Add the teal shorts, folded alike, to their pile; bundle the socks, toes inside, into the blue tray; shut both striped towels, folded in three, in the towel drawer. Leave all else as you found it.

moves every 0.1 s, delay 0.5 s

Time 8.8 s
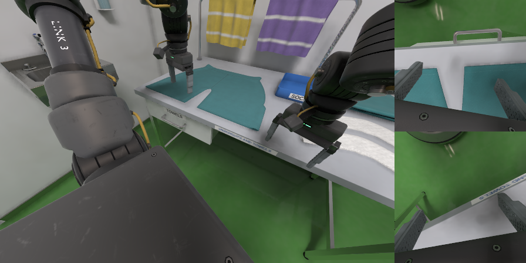C545 R565576304500600500438500578110e570482239 L484562377500600500438500579110e432483342 E551545

hold
E492499
E470496
E439491
E405486
E375482
E356479
E347477
E350478
E364480
E389484
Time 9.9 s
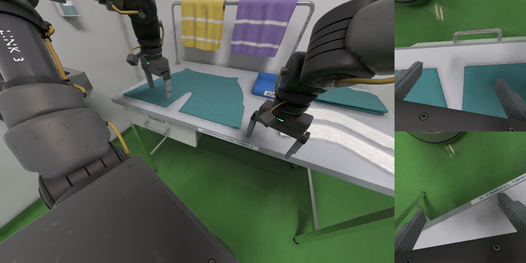C544 R548577315500600500424500564110e566483253 L454563371500600500424500565110e410484326 E539544

E423489
hold
hold
hold
hold
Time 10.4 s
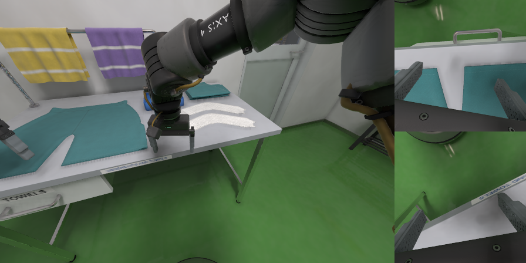C537 R473579324500600500400500493110e528486291 L366566298500600500400500493110e366487235 E495537

hold
hold
hold
R500499500 L500499500
R500496500e500496500 L500496500e500496500
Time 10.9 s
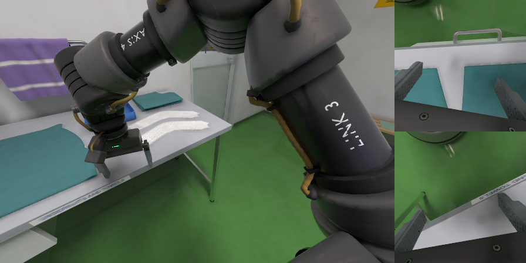C535 R447580313500600500406500467110e510487296 L351567260500600500406500467110e368488199 E480535

R500491500e500491500 L500491500e500491500
R500485500e500485500 L501485500e500485500
R501481500e500481500 L501481500e500481500
R501476500e501477500 L501476500e501477500
R501473500e501475499 L500472500e502475500
R500471500e501475498 L500471500e502474500
R500474500e500476499 L500474500e501476500
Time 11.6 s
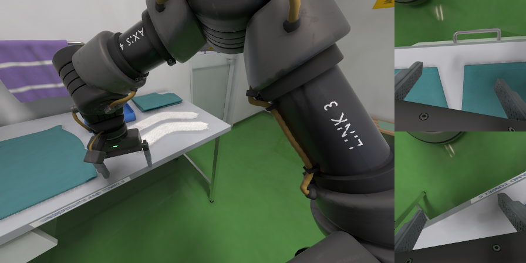C535 R447580313500600500406500467110e510487296 L351567260500600500406500467110e368488199 E480535

R500477500e500477500 L500477500e500477500
R500478500e500478500 L500478500e500477500
R500479500e500478500 L500478500e500478500
R500477500e500478500 L500477500e500477500
R500478500e500478500 L500478500e499478500
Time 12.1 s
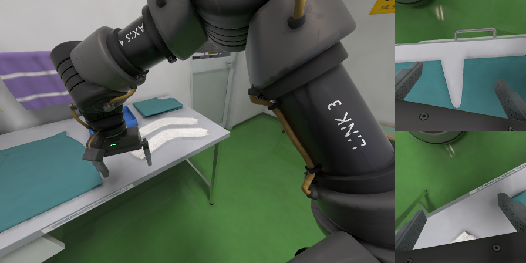C535 R447578313500600500406500467110e510487296 L351565260500600500406500467110e369488199 E480535

R500476500e500477500 L500477500e500477500
R500478500e500477500 L501478500e500477500
R500477500e500477500 L501476500e500476500
R501478500e500477500 L501477500e499477500
R501477500e500477500 L500476500e500477500
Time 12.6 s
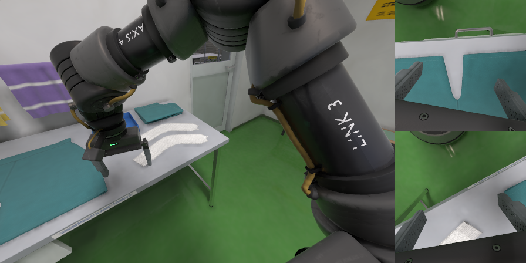C535 R447578313500600500406500467110e510486296 L351565260500600500406500467110e369487200 E480535

R501478500e500478500 L500478500e500478500
R500477500e500478500 L500478500e500478500
R500477500e500477500 L500477500e500478500
R500477500e500477500 L500477500e500477500
R500477500e500477500 L500477500e500477500
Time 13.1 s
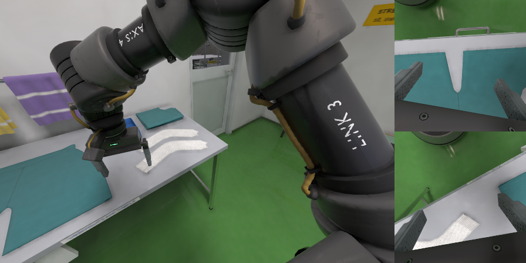C535 R447579313500600500406500467110e510486296 L351565260500600500406500467110e369487200 E480535

R500477500e500477500 L501477500e500477500
R500477500e500477500 L500477500e500477500
R501478500e500478501 L500478500e499478500
R501478500e500478501 L500478500e499478500
R500480500e499479501 L501480500e498479499
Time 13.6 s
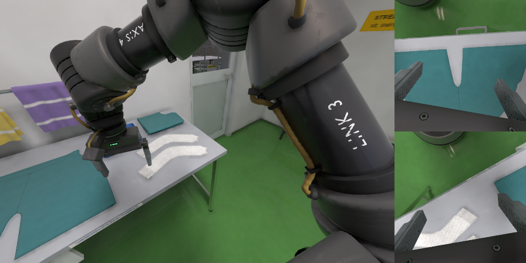C535 R447578313500600500406500467110e510486296 L351565260500600500406500467110e369487200 E480535

R500485500e498481502 L501484500e497481499
R500490500e499487502 L500490500e498487500
L500495500
hold
hold
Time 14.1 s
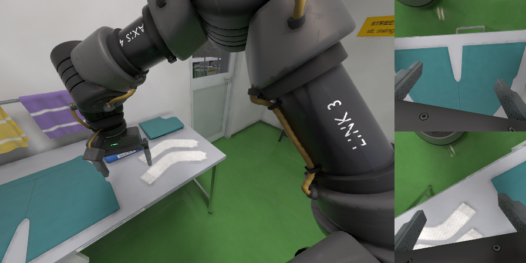C535 R447579313500600500406500467110e510487296 L351565260500600500406500467110e369488200 E480535

hold
hold
hold
E507507
E529529
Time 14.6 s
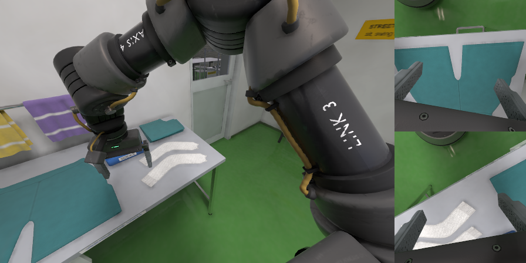C535 R447580313500600500406500467110e510487297 L351567260500600500406500467110e368488199 E480535

E559559
E584584
E590589
E571571
hold
hold
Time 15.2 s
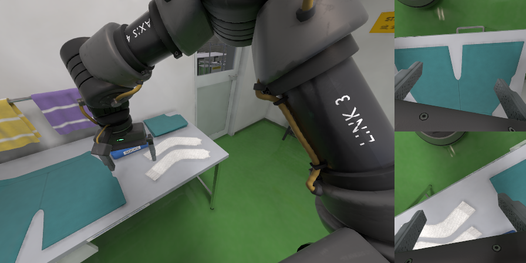C540 R456578318500600500403500476110e516484296 L355564275500600500403500476110e366485213 E485540

hold
hold
hold
hold
hold
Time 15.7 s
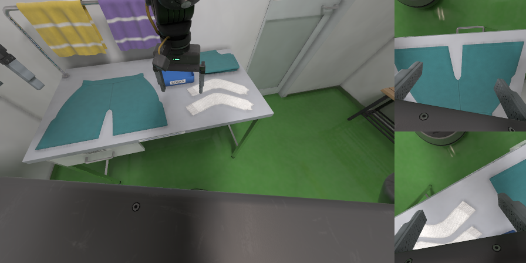C559 R488571333500600500400500509110e538477292 L379557324500600500400500509110e369478262 E504559

hold
R501499502500503500500
R501499506501507501500
R502499511502513502500
R503499516503518503500 L500500500
R505499522503524504500
R507500526503529505500
R509500531503534506500
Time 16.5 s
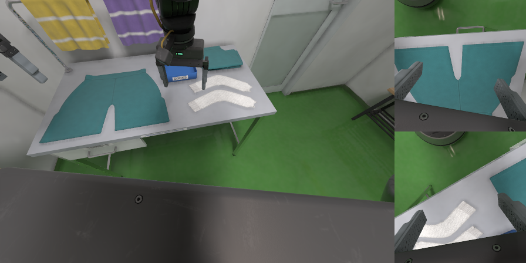C560 R490570334500600500401500513110e539477292 L380557326500600500401500510110e370478264 E505560

R512501534503538506500e513510514
R517501538503543507500e514510514
R521502540503548508500
R526505542503551508500
R532507543503554509500
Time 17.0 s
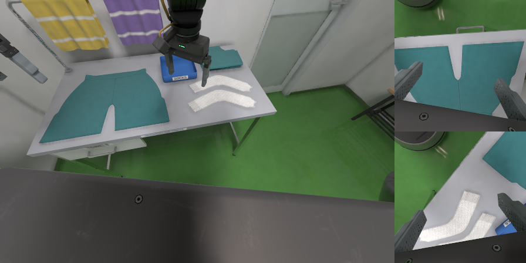C560 R492570345494600506416492554110e545481297 L380557326500600500401500510110e370478264 E505560

R537509543502556509500
R542511542502558510500e521520516
R546514540502559510500e520521515
R551517537502559509500e521523515
R554519533502559509500e521524515
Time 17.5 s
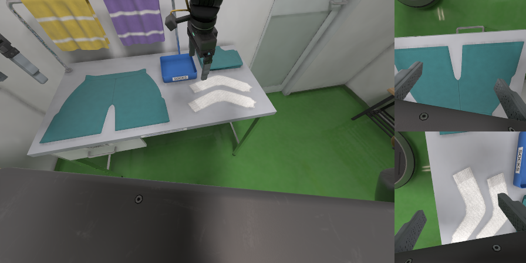C560 R504572364491598517483481597110e553488305 L380557326500600500401500510110e370478264 E505560

R557520529503558508500e520523513
R558522524503557508500e520524512
R559523519503554507500e519524511
R557523514503551506500e518523509
R555522510504548504500
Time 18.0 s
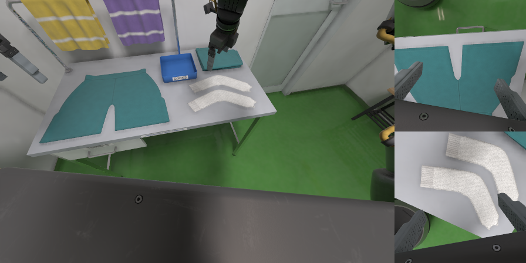C560 R527579383498596526574484565110e564499313 L380557326500600500401500510110e370478264 E505560

R552521506504545503500
R547519502504539502500
R542517500504535502500
R536515499504529501500
R531512498503524500500
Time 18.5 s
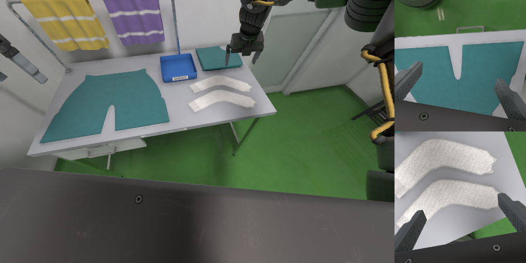C560 R555590392512596527598493480110e573511318 L380557326500600500401500510110e369478264 E505560

R523509498503518500500
R516506498502513500500
R509504498501507500500
R503501499
hold
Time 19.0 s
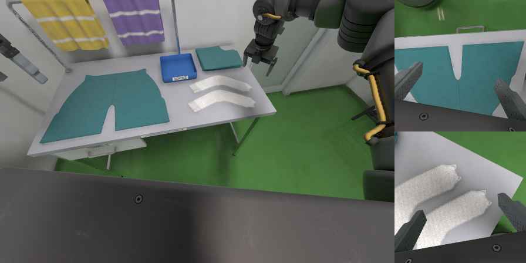C560 R575599392523594523572499431110e579519320 L380557326500600500401500510110e369478264 E505560

hold
hold
hold
hold
L500501498500500499500
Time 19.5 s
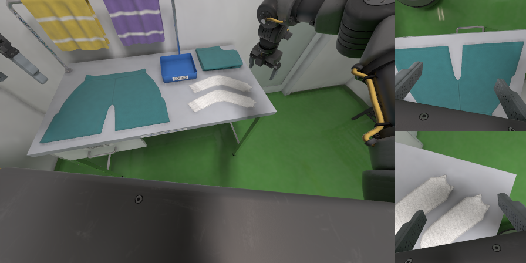C560 R579601391526594522563500423110e581521320 L380557326500600500401500510110e369478264 E505560

L498502497501501498500
L497504496501502496500
L496506495502503494500
L496508493502504492500
L497510492503505491500
L498512492503506489500
L501515493504507487500e474533485
Re497497500 L503518494505509486500e472539485
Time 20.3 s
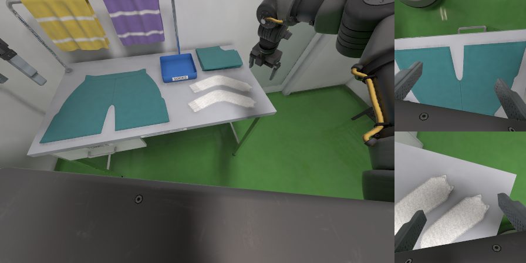C560 R579601391526594522563500423110e581521320 L379559325505600501401505513110e366481261 E505560

L507521495506511485500e471545487
L512522496507513484500
L518523498508515482500
L524523502510517482500e478557498
L529525506512519482500e481563505
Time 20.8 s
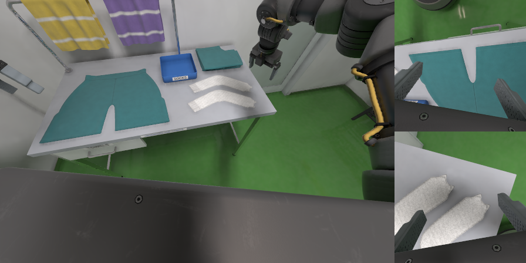C560 R579600391526594522563500423110e581521320 L379564322522597505405521522110e357490256 E505560

L533528510514522482500e484568512
L536532515517524483500e492565520
L542536521520527484500
L549536525522529485500e504563539
L558535526523531487500e512557548
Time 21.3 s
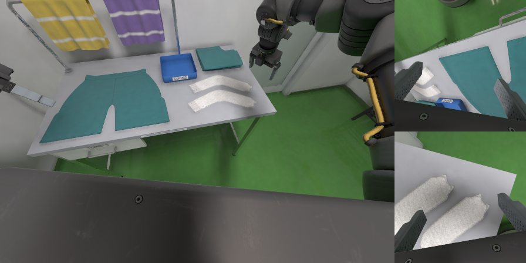C560 R579600391526594522563500423110e580520320 L388576321554584509426542552110e342520252 E505560

L567529527526532489500e519549554
L574525525527534490500e527541562
L579519521528535491500e533530565
L582513518530537493500e540518568
L582509513531538495500e545505567
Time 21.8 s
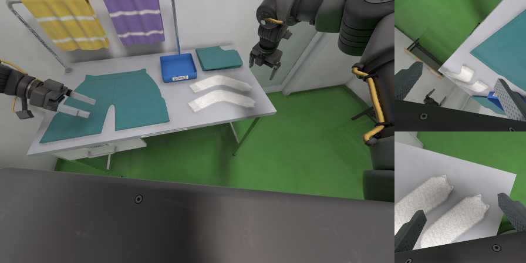C560 R579600391526594522563500423110e580520320 L410593331577564501471533590110e343552268 E505560

L579506509531538497500e550493567
L574505505531539499500e555485563
L567504502531539501500e557475556
L559503500531539502500e559467552
L550503501531538504500e558459542
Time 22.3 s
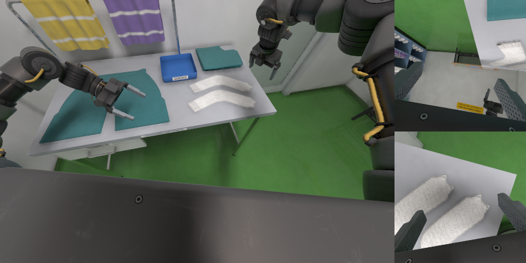C560 R579600391526594522563500423110e580520320 L445602339581556482527492596110e356565293 E505560

L542503502530537506500e559456536
L532503504528536507500e557453527
L524502506526535508500e554453520
L517502509524533509500e553453513
L511500512522530510500e549455507
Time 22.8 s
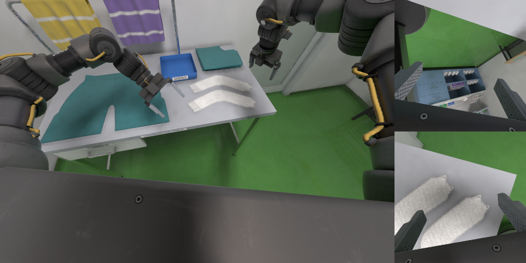C560 R579600391526594522563500423110e580520320 L478604341563569465576453544110e383556322 E505560

L506498515521528511500e547457502
L502495516519525511500e543460498
L499494516516522511500e537464495
L497493516514519510500e533470494
L496493516512516509500e527474493
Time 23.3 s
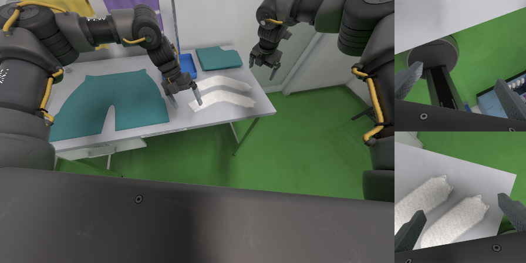C560 R579601391526594522563500423110e580520320 L491606344533590472587459472110e411535335 E505560

L496493513510513508500e522479493
L497494510507510507500e517484494
L498495507505507505500e513490496
L499496505e507493497
L499499502501501501500e502498499
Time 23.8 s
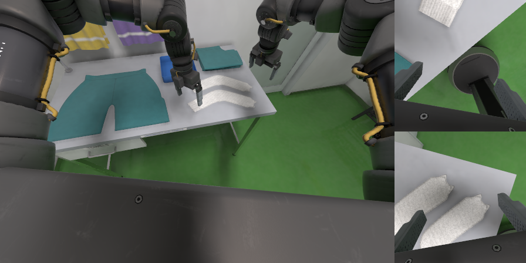C560 R579600391526594522563500423110e580520320 L491603352507599492571489430110e433513333 E505560

Le500500500
hold
hold
B500500501
B500500508
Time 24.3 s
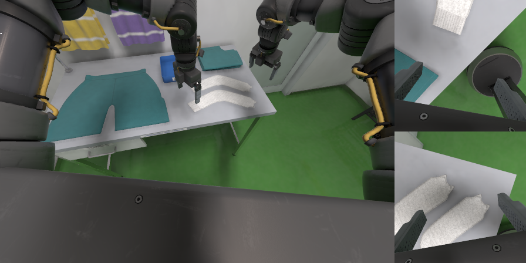C560 R579600391526594522563500423110e580520320 L491601356500600500563500423110e438508331 E505560

B500500520
L498500500 B500500534
R497499501 B500500546
R496499501 B500500557
B500500566
L499499499 B500500572
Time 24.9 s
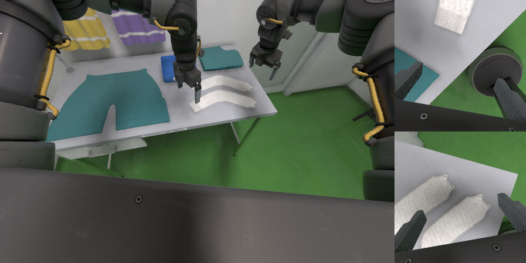C560 R579601391526594522563500423110e580520320 L490601356500600500563500423110e438509331 E505560

L499499499 B500500576
R499499500 B500500578
B500500579
B500500575
B500500569
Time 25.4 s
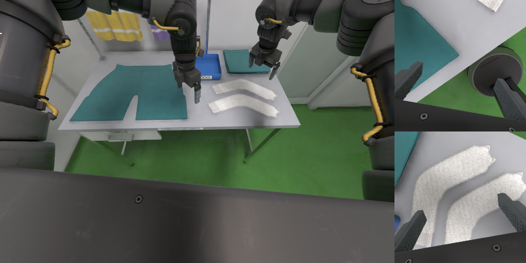C560 R579600391526594522563500423110e582520317 L490601356500600500563500423110e441509332 E505560

R501500499 B500500562
B500500552
R502500499 B500500541
B500500529
R502500499 L502500500 B500500515
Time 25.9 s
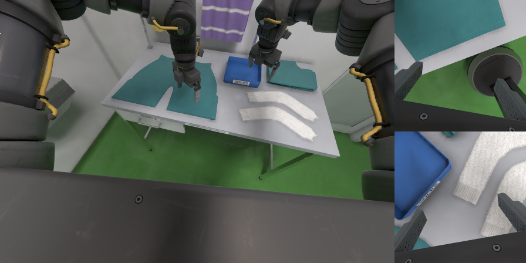C560 R579600391526594521563500423110e579520320 L490601356500600500563500423110e438508331 E505560

R503500499 L503500500 B503500506
B510500507
B521500515
L499501503500500500500 B531501523
L497502504 B541501530
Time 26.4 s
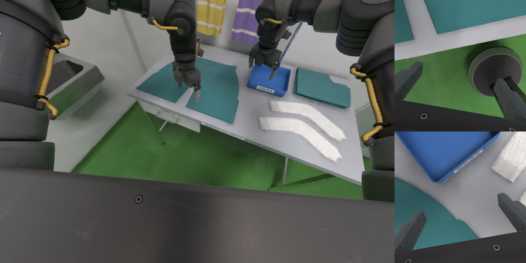C560 R579600391526594522563500423110e580520320 L490601356500600500563500423110e438509331 E505560

R497502503 B549502536
L499501501 B556502541
R499500500 B561503545
R499500501 B565503547
B567503549
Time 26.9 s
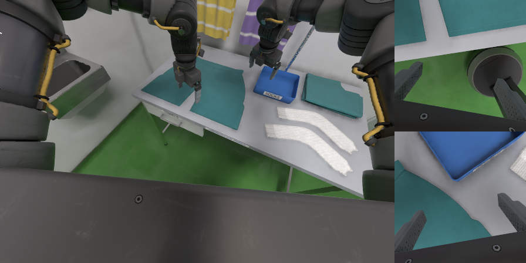C560 R579600391526594522563500423110e580520320 L490601356500600500563500423110e438509331 E505560

B567503548
B564503548
B561503545
B555502540
B549502535
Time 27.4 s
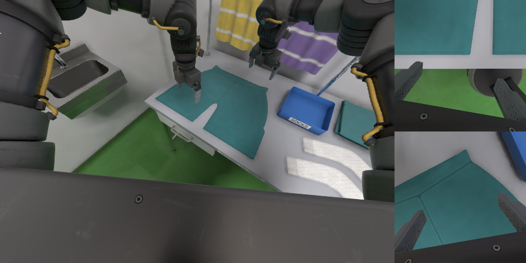C560 R579600391526594522563500423110e579520320 L490601356500600500563500423110e438509331 E505560

B540501530
B530501523
R501498497 B520501515
R502497496 L501498497 B510501507
hold
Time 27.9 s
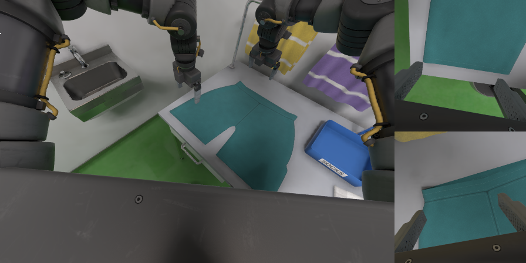C560 R579601391526594521563500423110e580520319 L490601355500600500563500423110e438508330 E505560

hold
hold
hold
hold
hold
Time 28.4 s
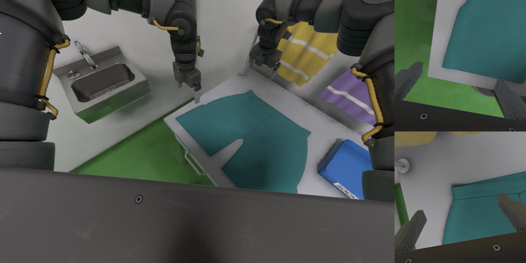C560 R579601391526594521563500423110e580520319 L491601355500600500563500423110e438509330 E505560

hold
hold
hold
hold
E495498
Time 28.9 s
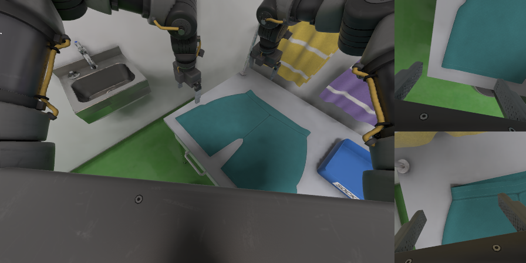C560 R579600391526594522563500423110e580520319 L491601356500600500563500423110e438509330 E505560

E474490
E447479
E426470
E426470
E448479
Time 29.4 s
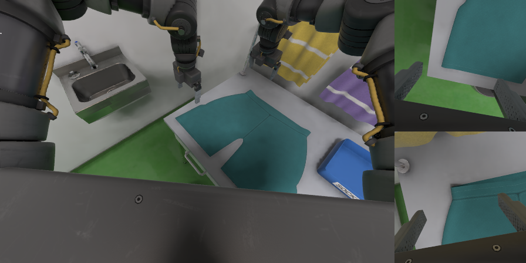C560 R579600391526594522564500423110e580520320 L490601356500600500563500423110e438509330 E505560

hold
hold
hold
hold
hold
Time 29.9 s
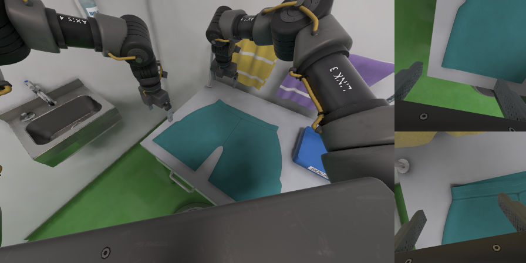C553 R526603406518594529584500446110e549523338 L453603345500600500584500446110e411511305 E487553

hold
R500510501500500500493 L499510499500500500493
R500521502500500500479 L498522499500500500479
R500536504 L496536498
R500544506500500500481 L495544499500500500468
R500549505 L494549497
R499548505501500500486 L495549497500500500483
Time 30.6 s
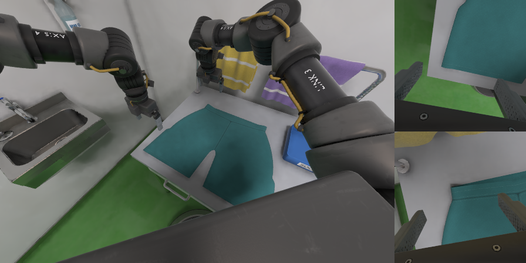C552 R520604407517594529586500449109e545524340 L448604343500600500586500449110e408512302 E485552

R499548504 L495549497
R500547504500500500494 L495547497501500500494
R500539504 L496539498
R500528503e492528497 L497528499
R500513501501500500500e497515500 L498514499
